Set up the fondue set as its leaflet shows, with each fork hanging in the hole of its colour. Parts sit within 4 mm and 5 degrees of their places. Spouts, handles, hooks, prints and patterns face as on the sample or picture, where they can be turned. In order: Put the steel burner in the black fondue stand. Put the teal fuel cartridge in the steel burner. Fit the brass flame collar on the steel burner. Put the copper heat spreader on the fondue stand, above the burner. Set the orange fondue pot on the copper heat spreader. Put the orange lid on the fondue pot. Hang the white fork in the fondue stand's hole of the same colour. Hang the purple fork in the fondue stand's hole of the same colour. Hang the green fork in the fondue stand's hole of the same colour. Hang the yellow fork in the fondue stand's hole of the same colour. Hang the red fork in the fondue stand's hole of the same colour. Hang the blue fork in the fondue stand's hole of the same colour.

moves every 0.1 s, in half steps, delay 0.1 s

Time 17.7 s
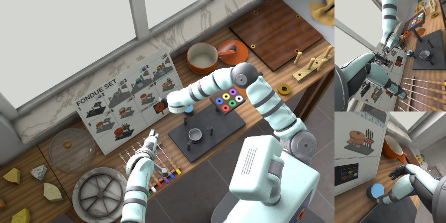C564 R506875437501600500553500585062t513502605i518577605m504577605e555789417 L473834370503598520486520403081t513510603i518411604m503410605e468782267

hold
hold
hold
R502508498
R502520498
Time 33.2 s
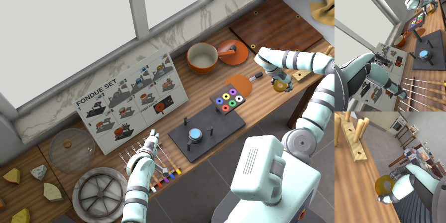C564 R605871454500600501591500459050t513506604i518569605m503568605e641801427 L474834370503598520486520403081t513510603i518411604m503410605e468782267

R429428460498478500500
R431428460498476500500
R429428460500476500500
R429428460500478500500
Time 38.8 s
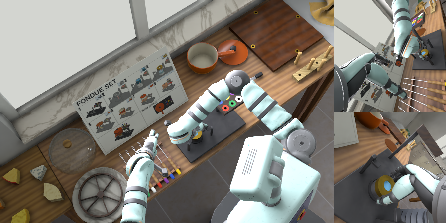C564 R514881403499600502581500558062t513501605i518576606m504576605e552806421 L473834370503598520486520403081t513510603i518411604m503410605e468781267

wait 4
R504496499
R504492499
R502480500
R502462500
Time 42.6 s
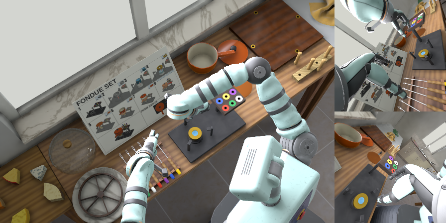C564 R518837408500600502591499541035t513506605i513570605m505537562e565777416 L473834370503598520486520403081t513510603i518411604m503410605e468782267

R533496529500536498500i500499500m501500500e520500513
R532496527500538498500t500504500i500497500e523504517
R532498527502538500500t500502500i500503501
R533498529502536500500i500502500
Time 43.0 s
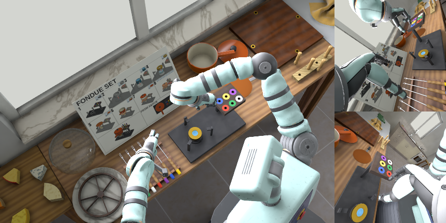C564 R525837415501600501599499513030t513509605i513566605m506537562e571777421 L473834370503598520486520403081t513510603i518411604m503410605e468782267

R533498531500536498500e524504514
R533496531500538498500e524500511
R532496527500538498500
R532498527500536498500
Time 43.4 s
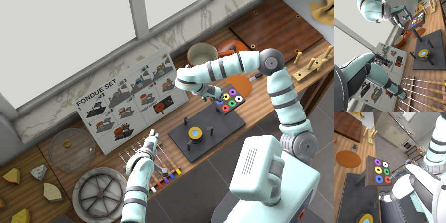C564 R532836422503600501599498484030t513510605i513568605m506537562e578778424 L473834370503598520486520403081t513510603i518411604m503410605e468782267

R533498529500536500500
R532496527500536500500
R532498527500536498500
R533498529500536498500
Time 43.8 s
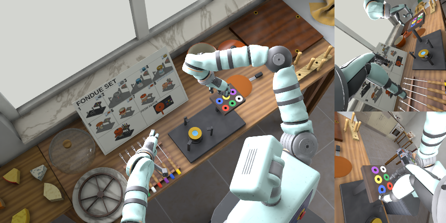C564 R539836429503600500590497457030t513510605i513568605m506537562e586781429 L473834370503598520486520403081t513510603i518411604m503410605e468782267

R533498529500536500500
R532498527500538500500
R532498527500538500500
R532498527500536500500
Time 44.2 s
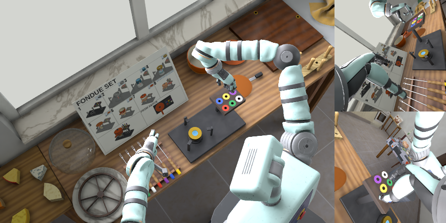C564 R545837435503600498574496433030t513510605i513568605m506537562e595784432 L473834370503598520486520403081t513510603i518411604m503410605e468782267

R532498527500536498500
R532498527500536498500
R532500527498536500500
R532502527498536500500
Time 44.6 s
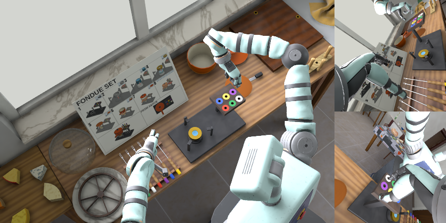C564 R552837442503600496552495415030t513510605i513568605m506537562e603788434 L473834370503598520486520403081t513510603i518411604m503410605e468782267

R532506527500536500500
R531510528500538500500
R531514528500538500500
R532520527500536500500
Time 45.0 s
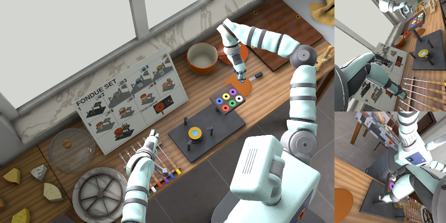C564 R559839449502600495526494404030t513510605i513568605m506537562e611793435 L473834370503598520486520403081t513510603i518411604m503410605e468782267

R532524527500536500500
R532528527500536500500
R532532527500536500500
R532536527500536500500
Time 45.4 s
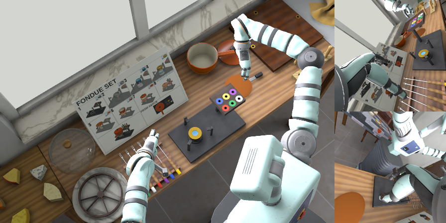C564 R566846456500600494498494400030t513510605i513568605m506537562e619797435 L473834370503598520486520403081t513510603i518411604m503410605e468782267

R531538528500538500500
R530538526500538500500
R532538525500536500500
R532538527500536502500
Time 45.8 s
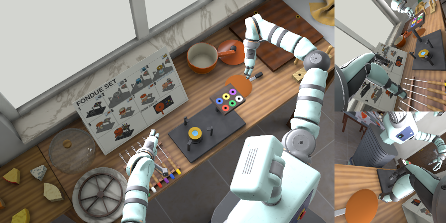C564 R573855463498600493469493405030t513510605i513568605m506537562e625801435 L474834371503598520486520403081t513510603i518411604m503410605e468782267

R532538527500536502500
R530536526500536500500
R530536526500538500500
R530538526500538502500
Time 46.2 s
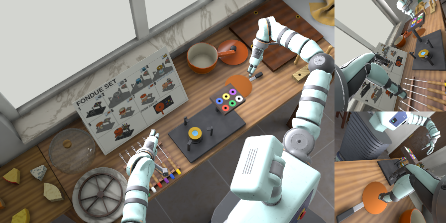C564 R579864470496600493444492418030t513510605i513568605m506537562e629805434 L474834371503598520486520403081t513510603i518411604m503410605e468782267

R532538527502536502500
R532536527502536500500
R530538526500536500500
R530540524500536500500
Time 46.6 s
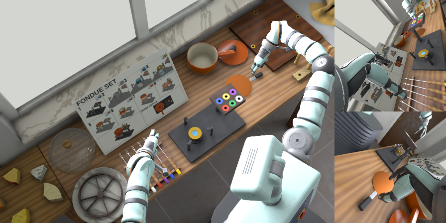C564 R586874476494600494423491437030t513510605i513568605m506537562e632807433 L474834371503598520486520403081t513510603i518411604m503410605e468782267

R523538519502526500500
R514530510502516502500
R507518503
R502504498500502500500
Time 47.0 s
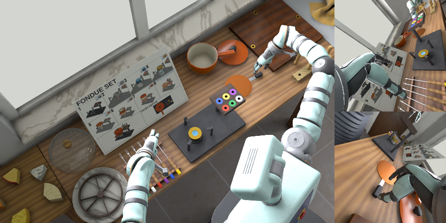C564 R591882481492600496413491452030t513510605i513568605m506537562e633810434 L474834371503598520486520403081t513510603i518411604m503410605e468782267

hold
hold
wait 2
R499496496
R497494494
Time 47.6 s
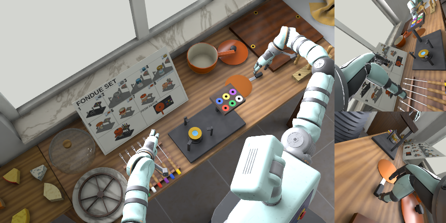C564 R590882480492600495413491452030t513510605i513568605m506537562e633810434 L474834371503598520486520403081t513510603i518411604m503410605e468782267

hold
hold
hold
R500508498
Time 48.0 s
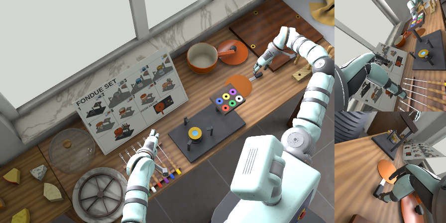C564 R590882480492600495413491452030t513510605i513568605m506537562e633810434 L474834371503598520486520403081t513510603i518411604m503410605e468782267

R500518498502500500500
R500524498
R500528498
R500526498
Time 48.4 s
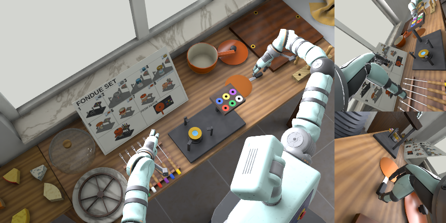C564 R590888480492600496413491452030t513510605i513568605m506537562e631812435 L474834371503598520486520403081t513510603i518411604m503410605e468782267

R502520498
R501508496
hold
hold
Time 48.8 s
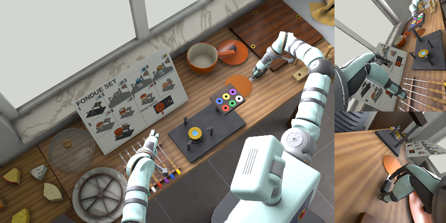C564 R590891480493600497413492452030t512510605i513568605m506537562e631814435 L473834370503598520486520403081t513510603i518411604m503410605e468782267

hold
Rt501505500i500495500
hold
Ri500495500
Rt501505500i500495500
Ri500495500
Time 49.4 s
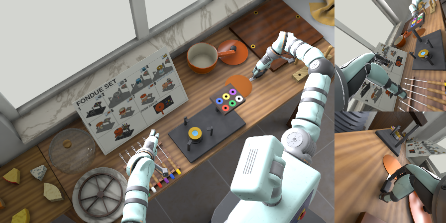C564 R590891480493600497413492452027t512511605i513563605m506537562e631813435 L474834370503598520486520403081t513510603i518411604m503410605e468782267

Rt501501500i500496500
Rt501504500
Rt501513498i501489497m500500498
Rt502525494i503479493m500500497
Rt503531491i504473489
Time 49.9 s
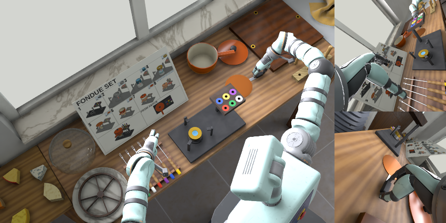C564 R590891480493600497413492452021t512514604i513558605m506537561e631814435 L474834370503598520486520403081t513510603i518411604m503410605e468782267

R497500496m500500497
Rt503531490i504472488
R499500496m500500497
hold
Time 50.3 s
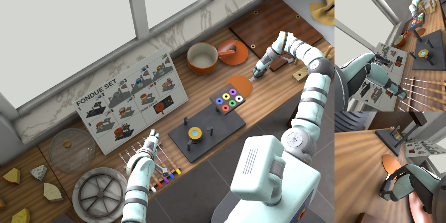C564 R590891480492600496413492452019t513515604i513557605m506537558e630814435 L474834370503598520486520403081t513510603i518411604m503410605e468782267

hold
R497490496503500493500i505472489m500500498
R493478495506500487500
R489460492511500480500
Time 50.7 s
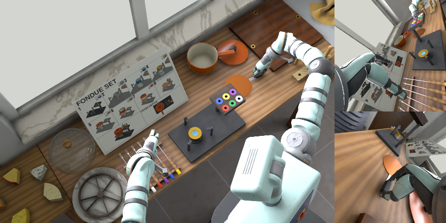C564 R590890480496600498413496452019t513515604i513557605m506537555e631811435 L474834371503598520486520403081t513510603i518411604m503410605e468782267

R486446488516500471500m500500498
R484440486517500467500
R480440487517500467500
R476444486517500467500
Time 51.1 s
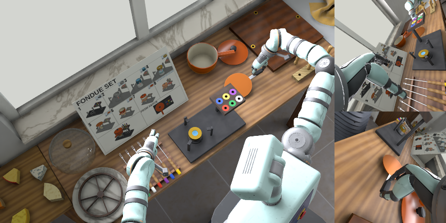C564 R587879479517598510414520453019t513515604i513557605m506537553e635804431 L474833370503598520486520403081t513510603i518411604m503410605e468782267

R471448484517500467500
R469450480517500467500
R469448480517500467500e473478506
R471436482516500471500
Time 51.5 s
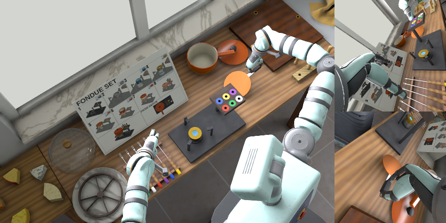C564 R582868476541589523422547457019t513515604i513557605m506537553e633800431 L474834371503598520486520403081t513510603i518411604m503410605e468782267

R475422484513500476500
R486406488506500487500
R495392495501500496500t503528491i504469486m500501500
R499386496
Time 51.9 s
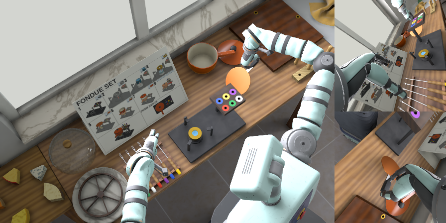C564 R578851474553580530430561462019t512517604i513559606m506537553e630796431 L473834371503598520486520403081t513510603i518411604m503410605e468782267

R499384496
R499384496
R499386494
R499390496
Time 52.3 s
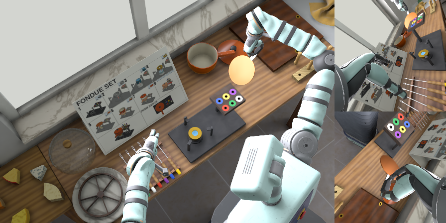C564 R578826474553579530430561462019t512517604i515559606m506538553e627790430 L474834371503598520486520403081t513510603i518411604m503410605e468782267

R497398496e464456491
R497420494
R499444494
R501472496
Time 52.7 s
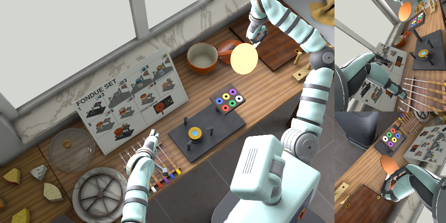C564 R578807474553579530430561462019t512517604i515559606m506538553e621783428 L473834371503598520486520403081t513510603i518411604m503410605e468782267

Rt505528491i503470487
hold
hold
R499494496 B500499501
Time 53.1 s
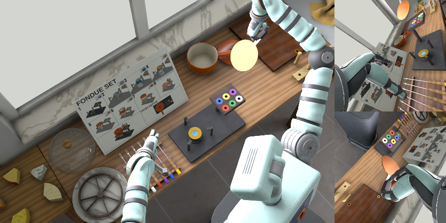C564 R578806474553579530431561462019t514517604i512559605m506538553e621782428 L474834371503598520486520403081t513510603i518411604m503410605e468782267

B498492506
B496480516
B493466526
B491454534
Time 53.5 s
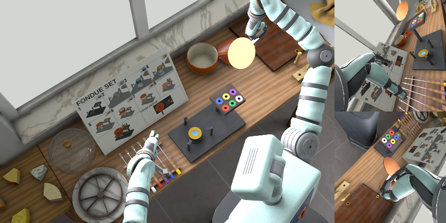C564 R576805476553579532432562460019t515517604i512559605m506538553e622782435 L475834369503598520489520403081t513510603i518411604m503410605e477781267

B490447540
Rt501528491 B490443543
B489444543
R495494495498500502500 B490450539
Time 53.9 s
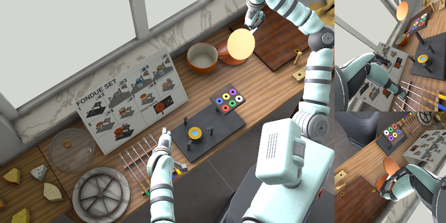C564 R575806492548579538437561451019t514517604i512559605m506538553e624782455 L488833373499598520501520402081t513510603i518411604m503410605e501782270

B492458532
B494470523
B497484513
hold
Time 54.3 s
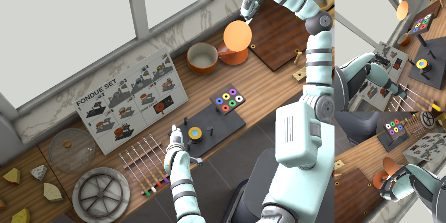C564 R572806502544580541442560445019t514517604i512559605m506538553e624782467 L496833376498598519510520402081t513510603i518411604m503410605e515782273

Rt501528492
hold
hold
hold
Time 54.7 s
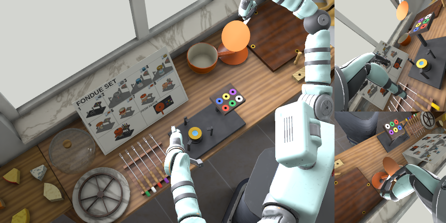C564 R570805500544580542442561445019t513517604i512559605m506538553e624782467 L495834374498598520510520403081t513510603i518411604m503410605e515782273

hold
hold
hold
Rt501528491i506469487
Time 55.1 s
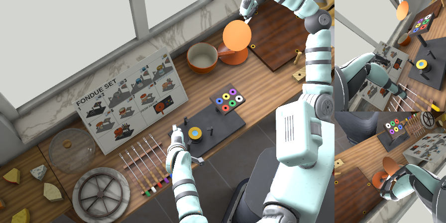C564 R572806501544580541442560445019t513517604i512559605m506538553e624782467 L496834375498598520510520402081t513510603i518411604m503410605e515782273

hold
R499494496500496502500 L497496496
R491496497500490502500 L487498494500498500500
R479496497498482500500 L466498487500496500500
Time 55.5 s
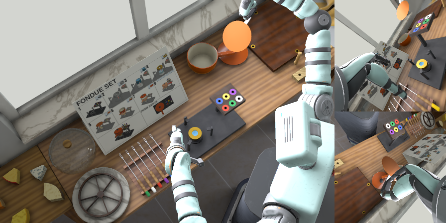C564 R571806501543580543443560444019t511517604i512559606m506538553e623782467 L495833375498598520510520403081t513510603i518411604m503410605e515782273

R469494495498472500500 L440498481500496500500
R461494494500464502500 L428500479500494500500
R458494492500462502500 L426500477500492500500
R460494492500462502500 L438498479
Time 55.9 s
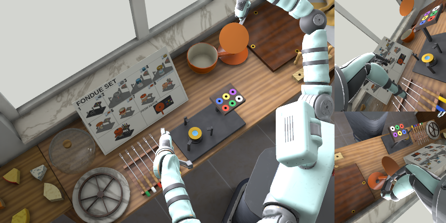C564 R563806501532580551457560432019t511517604i512559606m506538553e617781466 L481834371497598519514519403081t513510603i518411604m503410605e512787273

R462494492500464502500 L459496486502496502500
R462496490498464502500 L480496491
R460496488498462500500 L495496495
R457496486500462500500
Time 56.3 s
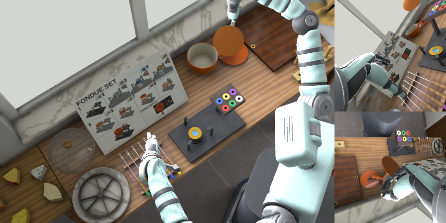C564 R553806500516580558478560423019t511517604i512559606m506538553e609779464 L473834369497598520516520403081t513510603i518411604m503410605e511788273

R457496482500462502500
R457494480500462502500
R458494478500464500500
R458496476498464500500
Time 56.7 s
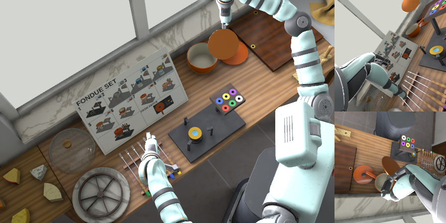C564 R542806497499580561501561420019t511517604i512559606m506538553e602778462 L473834369496598520516520403081t513510603i518411604m503410605e511788273

R457496472498462500500
R459496470500462502500
R459496468498464502500
R459494468498464500500
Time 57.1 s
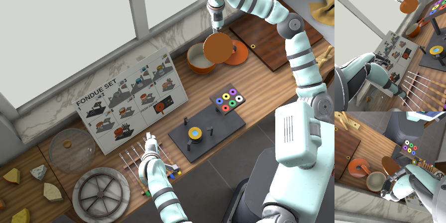C564 R531806491481580558524560424019t511517604i512559606m506538553e596778459 L473834369496598520516520403081t513510603i518411604m503410605e511788273

R460494466500462500500
R462496461500462500500
R464496461498464500500
R465496459498464500500
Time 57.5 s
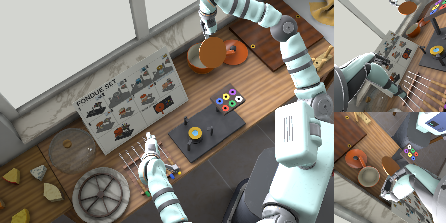C564 R521806483466580550545561434019t511517604i512559606m506538553e589777456 L473834369496598520516520403081t513510603i518411604m503410605e511788273

R467498456500462500500
R467498456500462500500
R469496454498462500500
R472496452498464500500
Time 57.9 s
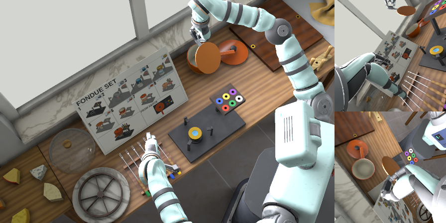C564 R513807473453579538562561450019t511517604i512559606m506538553e585777453 L473834368496598520516520403081t513510603i518411604m503410605e511788273

R474496451500464500500
R476496451500462500500
R478496451500462500500
R480496448500462498500
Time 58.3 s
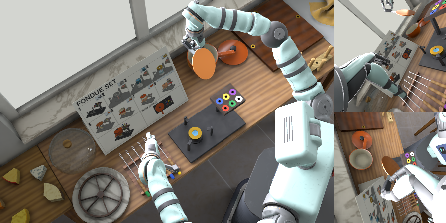C564 R506807462443579523573561470019t511517604i512559606m506538553e581776449 L473834368496598520516520404081t513510603i518411604m503410605e511788273

R482496448498464498500
R484496448498464500500
R486496448500462500500
R490496447500462500500
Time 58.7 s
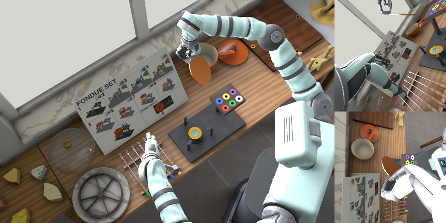C564 R501807450439579506579561491019t511517604i512559606m506538553e578775446 L473834368497598520516520404081t513510603i518411604m503410605e511788273

R492496449500464500500
R494496448500464498500t504527491i506469486
R496496446500462498500
R498496448500462498500
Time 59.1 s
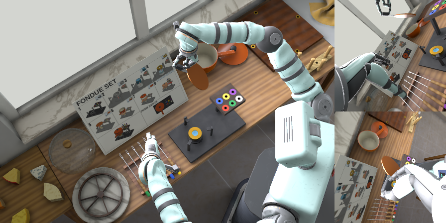C564 R498807438440579489578561515019t511517604i512559606m506538553e576774443 L473834368497598520516520404081t513510603i518411604m503410605e511788273

R502498449500462498500
R505498451500464500500
R505496453500464500500
R507496454500462500500
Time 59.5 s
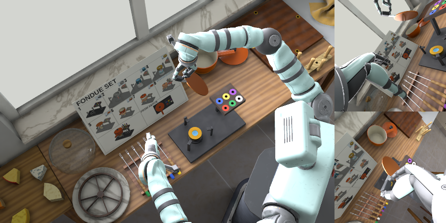C564 R498807426446579472571561536019t512517604i512559605m506538553e575774441 L473834368497598520516520404081t513510603i518411604m503410605e511788273

R509498454500462498500
R511498456500462498500
R512500458500462500500
R514502459500464500500
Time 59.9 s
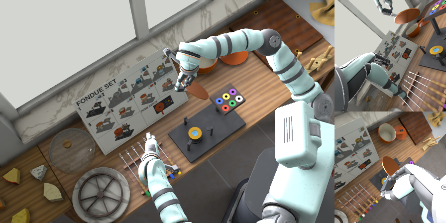C564 R500808416457579458557561555019t512517604i512559605m506538553e575773440 L473834368497598520516521404081t513510603i518411604m503410605e511788273

R516504461500464500500
R517504463500462500500
R519506465502462498500
R521508466502464498500
